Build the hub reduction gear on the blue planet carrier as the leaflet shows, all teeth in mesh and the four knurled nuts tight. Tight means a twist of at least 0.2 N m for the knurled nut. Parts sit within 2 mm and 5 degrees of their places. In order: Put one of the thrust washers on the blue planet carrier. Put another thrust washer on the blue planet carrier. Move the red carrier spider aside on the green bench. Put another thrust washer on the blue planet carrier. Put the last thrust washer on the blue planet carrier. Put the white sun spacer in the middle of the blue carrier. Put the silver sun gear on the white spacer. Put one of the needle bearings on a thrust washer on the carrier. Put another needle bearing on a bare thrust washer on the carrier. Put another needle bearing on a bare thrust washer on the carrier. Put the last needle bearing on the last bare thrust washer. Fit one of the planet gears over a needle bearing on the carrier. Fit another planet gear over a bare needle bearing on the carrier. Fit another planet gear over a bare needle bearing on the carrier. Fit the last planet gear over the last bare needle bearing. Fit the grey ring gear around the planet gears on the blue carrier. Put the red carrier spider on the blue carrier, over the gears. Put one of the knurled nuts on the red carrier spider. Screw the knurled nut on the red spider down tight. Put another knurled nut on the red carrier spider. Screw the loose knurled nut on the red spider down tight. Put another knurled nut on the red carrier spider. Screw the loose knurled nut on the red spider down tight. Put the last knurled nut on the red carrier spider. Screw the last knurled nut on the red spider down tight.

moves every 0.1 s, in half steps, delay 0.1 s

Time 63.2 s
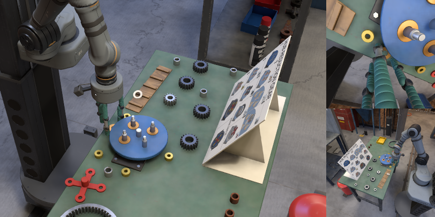C544 R468783519501600500579499438051e444657535

hold
hold
hold
hold
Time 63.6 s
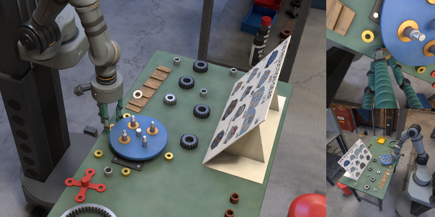C544 R468783520501600500579499438044e444657535

hold
hold
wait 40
R498504506
R494504510
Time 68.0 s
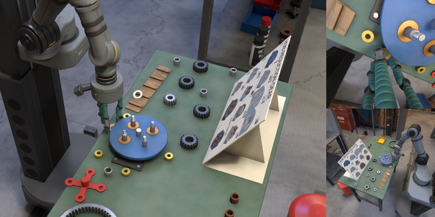C544 R468783520501600500579499438043e444657535

R492504514
R492506514502500502500
R494506510502500502515
R496506506502500502508
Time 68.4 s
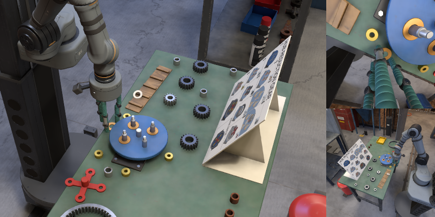C544 R467783522501600500579499438045e444656536

hold
hold
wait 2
R502504498
R508504494
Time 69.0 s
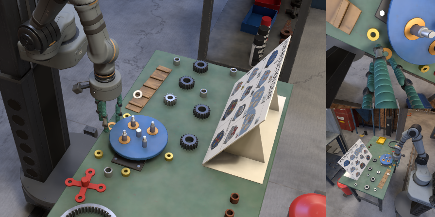C544 R467783522501600500579499439051e444656536

R512504488
R516504484
R512506490
R508508494500500500481
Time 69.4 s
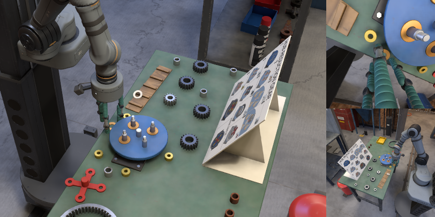C544 R468782521499600501579501438051e445657535

R508508494
hold
hold
hold
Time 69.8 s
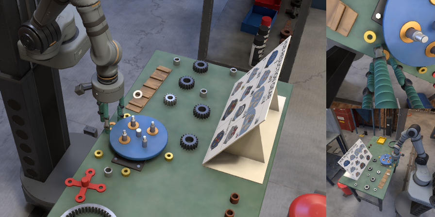C544 R468782521499600501579501438051e445657535

hold
hold
hold
hold
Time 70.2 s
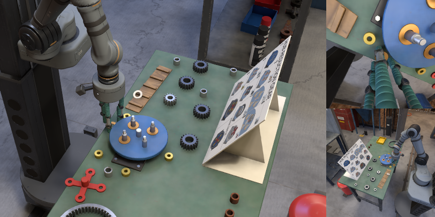C544 R469783521500600500579500438037e446657535

hold
R500504498
R500484496502500502495
R502458494
R506426492500500500500
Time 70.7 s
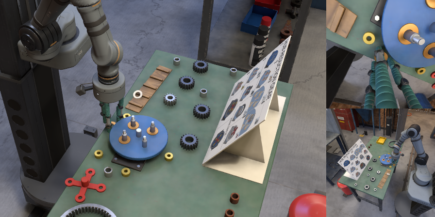C544 R470781520499600501579501438036e445656535

R512406486
R531410467
R549428445
R565460429
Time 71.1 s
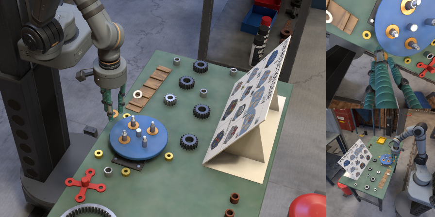C544 R473763516500600500579500438036e436651541

R573488423498502500500
R575506423e561538449
R573512425
R561512435
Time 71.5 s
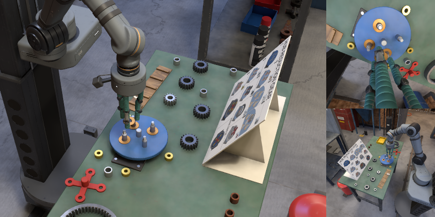C544 R488759501499600501578502438036e448656532

R547510449
R527506471
hold
hold
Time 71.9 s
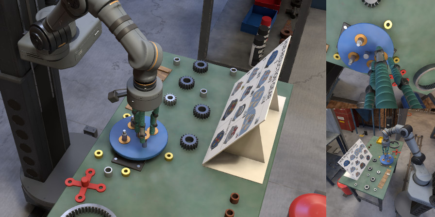C544 R498761490499600501578501438036e457663524

hold
R502514502
R504530504
R502540504
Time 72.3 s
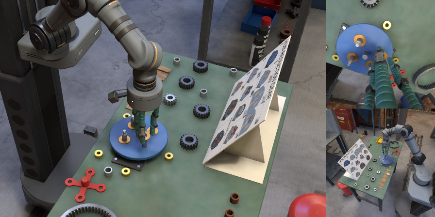C544 R498762490500600500578500438036e457663525

R500542502
R498536500
R500528502
R500516502
